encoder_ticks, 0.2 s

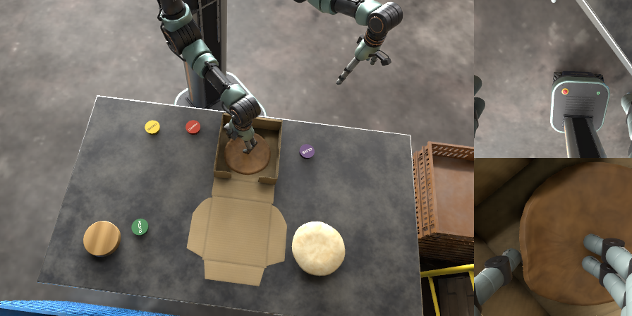R joints 2 -4 89 -4 -93 -15, 418 -217 40, -5 -1 -100, 97 25 -5, 60, tips 0 -40 148, 12 37 150, -12 36 149. L joints 16 -3 97 -3 -114 90, 492 222 185, 0 0 -100, 0 -100 0, 126, tips 0 75 145, 12 -74 147, -12 -74 147. Torso joints 870. Base. Camera 806 -569 1172, -28 25 -93, 61 79 3
2071,2006,3058,1999,986,1883,60,0,-40,148,12,37,150,-12,36,149,2235,2015,3155,2013,754,3067,126,0,75,145,12,-74,147,-12,-74,147,870,0,0,2048

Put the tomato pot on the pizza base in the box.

2071,2006,3057,1998,986,1883,89,0,-54,146,12,53,147,-12,53,147,2235,2015,3155,2013,754,3067,126,0,75,145,12,-74,147,-12,-74,147,870,0,0,2048
